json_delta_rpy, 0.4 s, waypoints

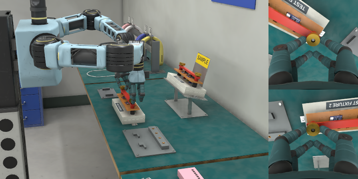R 431 -103 902, 0 0 -100, 8 100 0, 25, tips 18 -21 130, 19 20 131, -19 7 127, -19 -6 127. L 427 99 901, 0 0 -100, -51 86 0, 26, tips 18 20 130, 19 -21 131, -19 -8 127, -19 6 127. Base. Camera 81 -1548 1436, 22 92 -31, 97 -23 0

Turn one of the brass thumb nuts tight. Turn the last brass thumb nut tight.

{"right": {"position": {"x": -4.0, "y": 13.8, "z": 2.3}, "rotation": {"roll": -0.3, "pitch": 0.2, "yaw": 46.1}, "grip": 0.37, "thumb": {"thumb_x": 0.0, "thumb_y": -8.1, "thumb_z": 0.6}, "index": {"index_x": 0.0, "index_y": 7.6, "index_z": 0.0}, "middle": {"middle_x": 0.0, "middle_y": 17.9, "middle_z": 3.7}, "ring": {"ring_x": 0.0, "ring_y": -18.5, "ring_z": 3.7}}, "left": {"position": {"x": -11.8, "y": 8.6, "z": 2.4}, "rotation": {"roll": 0.0, "pitch": 0.0, "yaw": 45.9}, "grip": 0.37, "thumb": {"thumb_x": 0.0, "thumb_y": 8.9, "thumb_z": 0.6}, "index": {"index_x": 0.0, "index_y": -6.4, "index_z": 0.0}, "middle": {"middle_x": 0.0, "middle_y": -16.9, "middle_z": 3.1}, "ring": {"ring_x": 0.0, "ring_y": 18.9, "ring_z": 3.4}}}
